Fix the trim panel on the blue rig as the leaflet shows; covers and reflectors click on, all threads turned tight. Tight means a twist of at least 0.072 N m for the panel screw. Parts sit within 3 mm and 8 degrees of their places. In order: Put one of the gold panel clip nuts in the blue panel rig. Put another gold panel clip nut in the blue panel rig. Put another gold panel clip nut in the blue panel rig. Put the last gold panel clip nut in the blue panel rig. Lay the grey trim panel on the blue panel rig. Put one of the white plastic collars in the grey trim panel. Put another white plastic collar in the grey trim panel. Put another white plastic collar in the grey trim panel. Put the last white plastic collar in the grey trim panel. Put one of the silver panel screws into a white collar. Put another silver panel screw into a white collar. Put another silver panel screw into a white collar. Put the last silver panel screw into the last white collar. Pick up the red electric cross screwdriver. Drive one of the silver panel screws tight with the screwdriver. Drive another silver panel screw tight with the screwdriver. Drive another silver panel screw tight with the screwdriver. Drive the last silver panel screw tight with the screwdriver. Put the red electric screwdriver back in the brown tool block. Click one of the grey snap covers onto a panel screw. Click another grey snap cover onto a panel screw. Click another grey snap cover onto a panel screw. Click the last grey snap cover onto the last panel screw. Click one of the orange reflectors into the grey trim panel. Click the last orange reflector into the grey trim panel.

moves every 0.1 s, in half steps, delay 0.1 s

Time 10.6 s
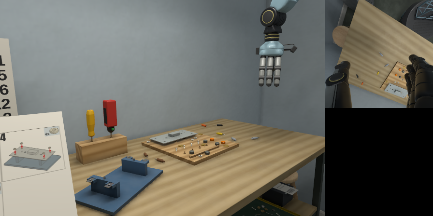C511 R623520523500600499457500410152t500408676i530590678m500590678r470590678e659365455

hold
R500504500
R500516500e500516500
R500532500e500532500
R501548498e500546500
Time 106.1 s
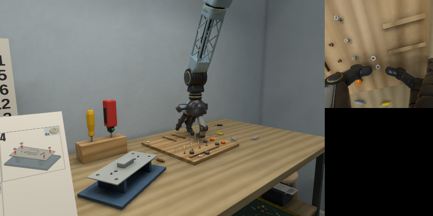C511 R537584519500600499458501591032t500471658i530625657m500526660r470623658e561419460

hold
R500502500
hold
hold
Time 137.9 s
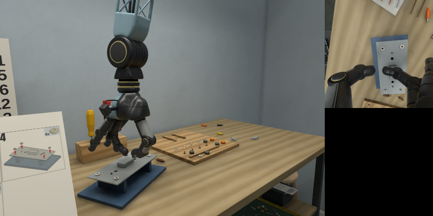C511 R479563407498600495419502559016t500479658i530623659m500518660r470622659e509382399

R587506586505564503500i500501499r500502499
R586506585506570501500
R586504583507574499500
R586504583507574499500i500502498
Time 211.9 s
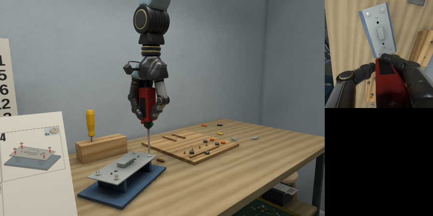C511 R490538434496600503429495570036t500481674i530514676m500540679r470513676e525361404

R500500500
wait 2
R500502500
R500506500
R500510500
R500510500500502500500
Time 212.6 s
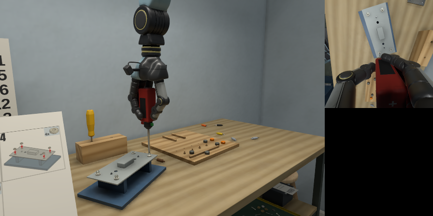C511 R490538435496600503429495570036t500481674i530514676m500540679r470513676e524362404

R501512498
hold
hold
R500512500
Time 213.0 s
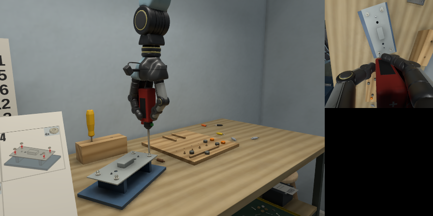C511 R490539434496600504430494571036t500481674i530514676m500540679r470513676e524362403

hold
hold
R502512501t500515494i500497499m500477494r500502501
hold
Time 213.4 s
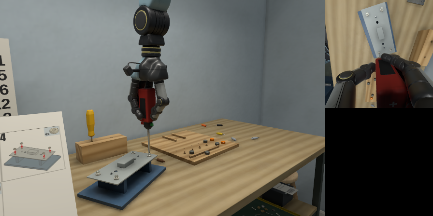C511 R490539434496600504430494571036t500481674i530514676m500540679r470513676e524362403

hold
hold
hold
hold
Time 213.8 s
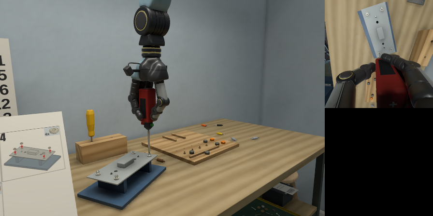C511 R490539435496600504430495571036t500481674i530514676m500540678r470513676e524362404

hold
R500512500
hold
hold
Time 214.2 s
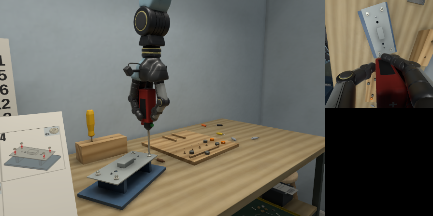C511 R490539435496600504430495571036t500481674i530514676m500540678r470513676e524362404

R500512500
Rt500516494i500496499m500479497r500495498
R500512500
hold
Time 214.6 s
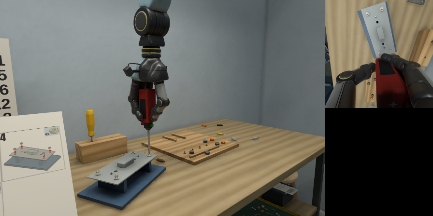C511 R490539435496600504430495571036t500481674i530514676m500540678r470513676e524363404

R500512500
R500514500500502500500
Rm500479496r500497499
R501512498
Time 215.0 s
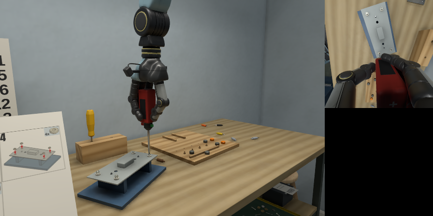C511 R490540435496600504430494571036t500481674i530514676m500540679r470512676e524363404

R500510500
R500512500
hold
R500498500500500500500
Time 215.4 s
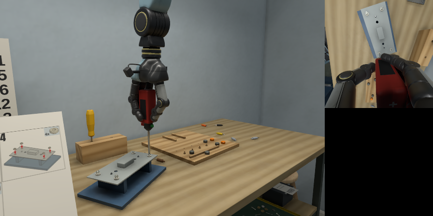C511 R490540435496600504430494571036t500481674i530513676m500540679r470513676e524363404

hold
hold
Rt500516493i500499499m500480496
R497500501
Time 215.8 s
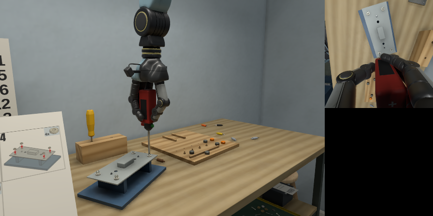C511 R490540435496600504429495570036t500481674i530513676m500540679r470513676e524363404

Rt500515494r500496498
R497500501500498500500
R499498502500490500500
R499498502501488503500
R502496501501490503500
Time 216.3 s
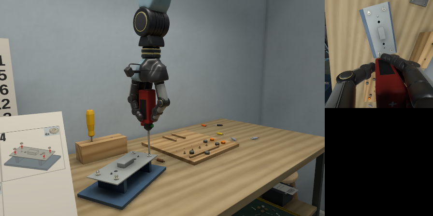C511 R490540435496600503426495567036t500481674i530514676m500540679r470513676e524363404

R502490501500492500500
R499484502500494500500
R500480500
R501478498
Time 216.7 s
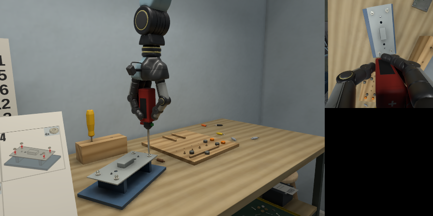C511 R490538435496600503421495562036t500481674i530514676m500540679r470512676e526361405

R495478487
R487478472500502500500
R475486446500504500500
R467494425500506500500
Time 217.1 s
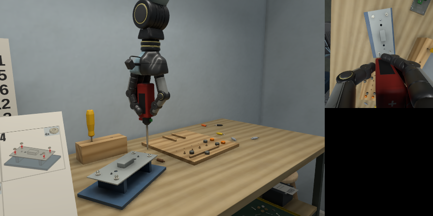C511 R489534432495600503422495562036t500481674i530514676m500540679r470512676e527358402

R461500410500506500500
R459500409500508500500
R461500410500508500500
R463500416500506500500
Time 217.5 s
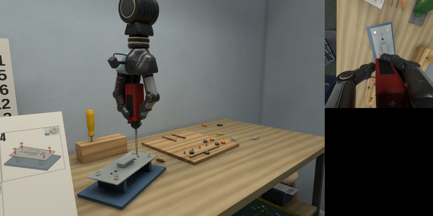C511 R481534415496600503425495566036t500481674i530514676m500540679r470512676e520357389

R466498424502506501500
R471498435
R480502453500502500500
R487504472
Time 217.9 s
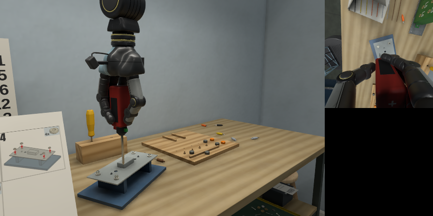C511 R474534400496600504428494569036t500481674i530514676m500540679r470512676e514357374

R493502488
hold
R503498499
hold
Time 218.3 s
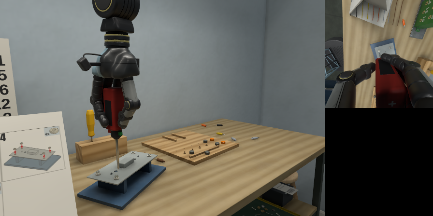C511 R472535396496600504428495569036t500481674i530514676m500540679r470512676e513358371

hold
hold
hold
R497500496499502502500
R493502492
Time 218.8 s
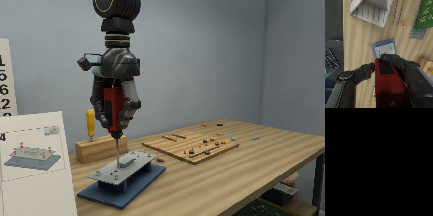C511 R472535396496600504428495569036t500481674i530514676m500540679r470512676e513358372

R493504492500500500500
R495504493
R497504496
R498504499
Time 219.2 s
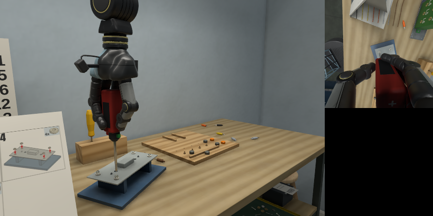C511 R471536394496600503428495569036t500481674i530514676m500540679r470512676e512359371

R500502500
hold
hold
hold
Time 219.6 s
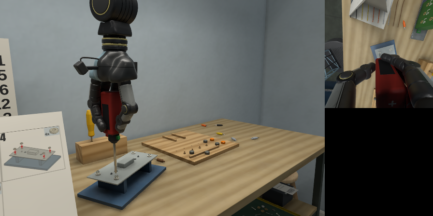C511 R471537394496600503428495569036t500481674i530514676m500540679r470512676e511360371

R502500501
R502502501
R502504501
R502504501
R500506500
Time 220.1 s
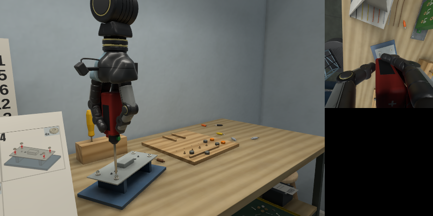C511 R471537394496600503428495569036t500481674i530514676m500540679r470512676e511361371

R500504500
hold
hold
hold
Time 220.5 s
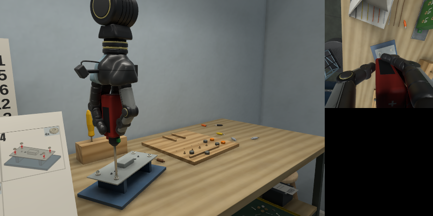C511 R471539394496600503428495569036t500481674i530514676m500540679r470512676e511361372

R500502500
R500508500r500498499
R500512500
R500514500
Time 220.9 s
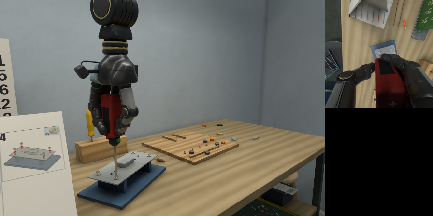C511 R471539394496600503428494569036t500481674i530514676m500540679r470512675e510362372

Rt500516493
R502512501
Ri500496499m500479496r500497499
hold
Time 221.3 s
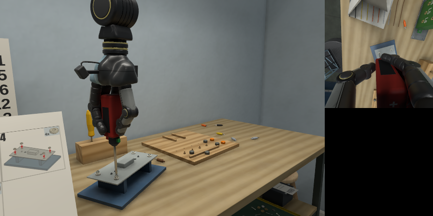C511 R471539394495600504428494569036t500482674i530514676m500541679r470512675e510362372

hold
R500512500
R500512500500502500500
hold
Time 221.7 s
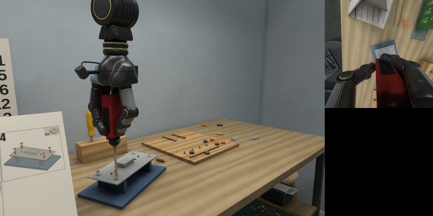C511 R471539394495600504428494569036t500482674i530514676m500540679r470512675e510362372

hold
hold
hold
hold
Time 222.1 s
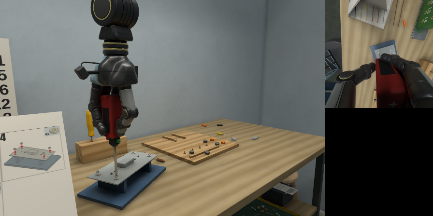C511 R471539394495600504429494570036t500481674i530514676m500540679r470512675e510362372

R500512500
hold
hold
R500512500
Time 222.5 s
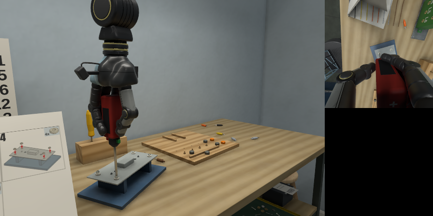C511 R471540394495600504429494570036t500482674i530514676m500540679r470512675e510362372

hold
R502512501
hold
R500512500
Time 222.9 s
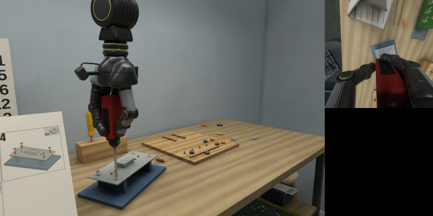C511 R471540394495600504429494570036t500482674i530514676m500540679r470512675e510362372

hold
R500512500
hold
R500512500498502499500
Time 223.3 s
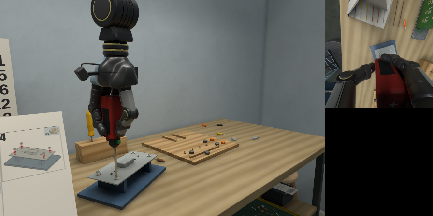C511 R471540394495600504429494570036t500481674i530513676m500540679r470512675e510363372

R500498500500500500500
hold
hold
R497500501i500498499r500495498
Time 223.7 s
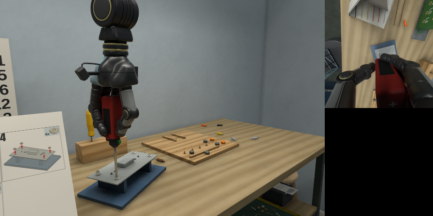C511 R471540394496600504427494568036t500481674i530513675m500540679r470513676e510362372

R497500501
hold
R500500500499498502500
R499500502499490502500
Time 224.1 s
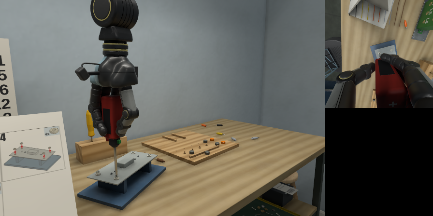C511 R471540394496600504427494568036t500481674i530513675m500540679r470513676e510362372

R499498502500488500500
R500496500500488500500
R500492500502492501500
R502486501501496503500
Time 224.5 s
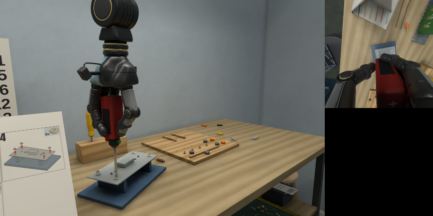C511 R471540394496600503421495561036t500481674i530514676m500540679r470512675e511362374

R502480501
R499478502
R487478509
R472478517500504500500
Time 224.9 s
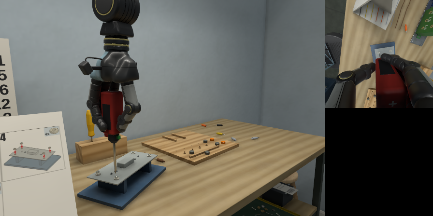C511 R471536395494600503420494560036t500481674i530513676m500540679r470512675e513359374

R454486527498510499500
R443496535498514499500
R450504531500514500500
R465504521500508500500
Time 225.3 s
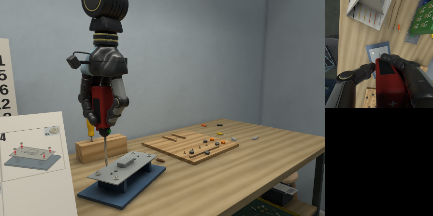C511 R462534400495600503424495565036t500481674i530513676m500540679r470512675e511361374

R482502509
hold
hold
hold
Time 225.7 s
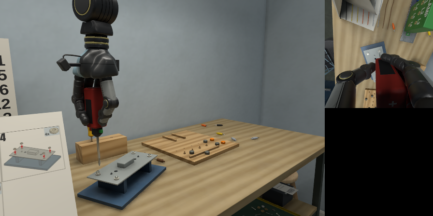C511 R457535403496600503426495567036t500481674i530514676m500540679r470512675e509364374

hold
hold
hold
R500498496
R497500492503500499500
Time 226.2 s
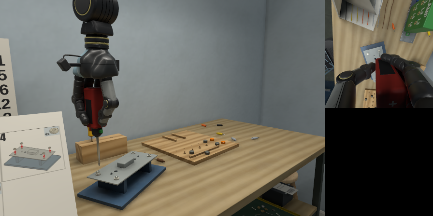C511 R457535403495600503426495567036t500481674i530513676m500540679r470512675e510364374

R495504491
R495506493
R496506498
R500504500
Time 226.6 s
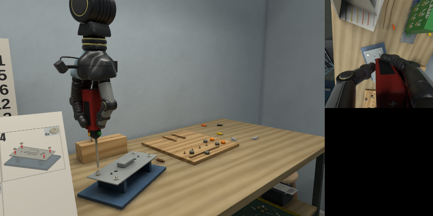C511 R457536401496600504426494567036t500481674i530513676m500540679r470512675e508365372

hold
hold
hold
hold
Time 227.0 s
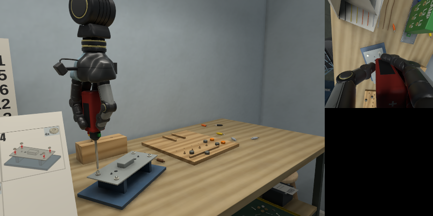C511 R456537401496600504426494567036t500481674i530514676m500540679r470512675e508366372

R500500500
R500502500
R500504500
R500504500
R500504500
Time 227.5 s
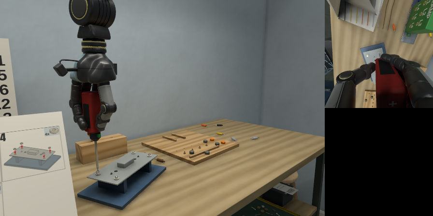C511 R456538401496600504426494567036t500481674i530514676m500540679r470512675e507366372

R500504500
hold
hold
hold
R500504500
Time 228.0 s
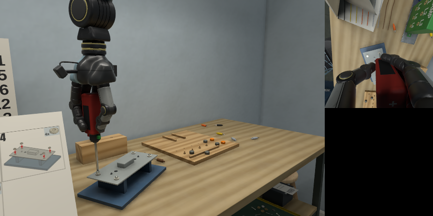C511 R456539401496600504426494567036t500481674i530514676m500540679r470512675e507367372

R500510500
R502512501
R502512501500502500500
hold
R500514500
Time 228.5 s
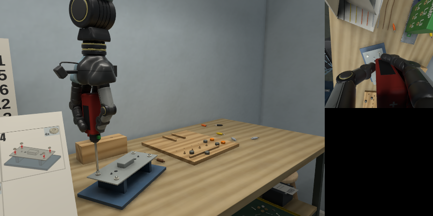C511 R456539401496600504426494567036t500481674i530514675m500540679r470512675e507368372

hold
hold
hold
hold
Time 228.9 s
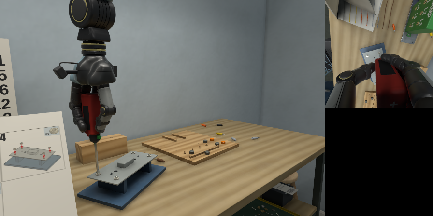C511 R456539401496600504427494568036t500481674i530514675m500540679r470512675e507368372

hold
hold
hold
R502512501
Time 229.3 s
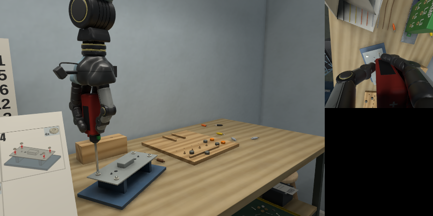C511 R456539401496600504427494568036t500481674i530514675m500540679r470512675e507368372

R502514501
hold
hold
hold
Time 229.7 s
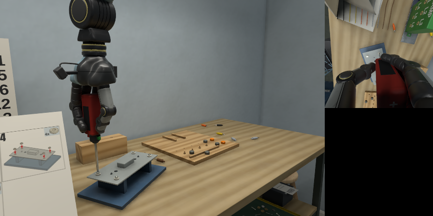C511 R456539401496600504427494568036t500481674i530513675m500540679r470512675e507368373

hold
R500514500
hold
R500514500500502500500
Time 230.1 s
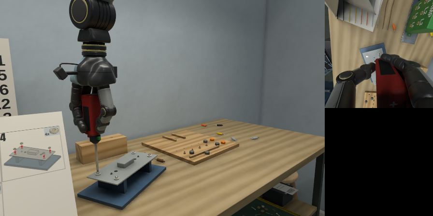C511 R456539401496600504427494568036t500481674i530513675m500540679r470512675e507368373

hold
hold
hold
hold
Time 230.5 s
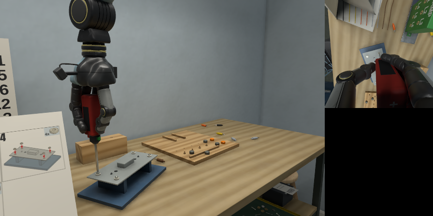C511 R456540401496600504427494568036t500481674i530513675m500540679r470512675e506368373

R502514501
hold
hold
hold
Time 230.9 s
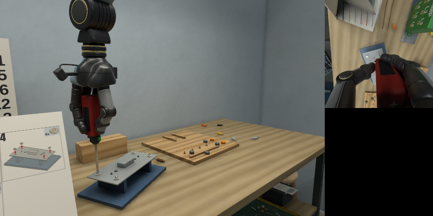C511 R456540401496600504427494568036t500481674i530513675m500540679r470512675e506369373

Rt500517493i500496499m500478496
R498500499500500500500
hold
R497500501
